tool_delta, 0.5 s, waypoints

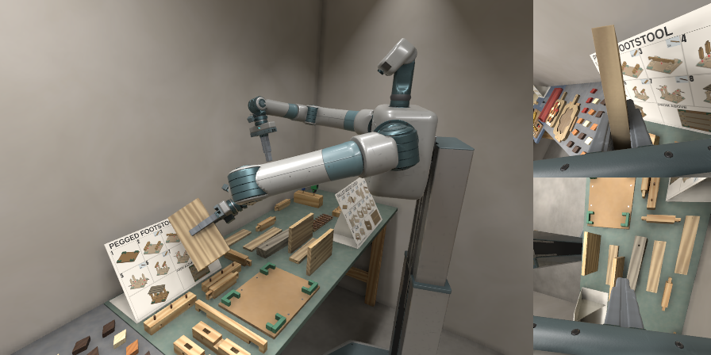R 15 360 1417, 22 95 -21, -75 30 59, 0. L -271 558 1047, -82 51 -25, 8 55 83, 18. Base. Camera 823, 0 31 95, 100 -1 0

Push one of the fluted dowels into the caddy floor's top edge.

R500500500 L478456510514527560482 B500500500
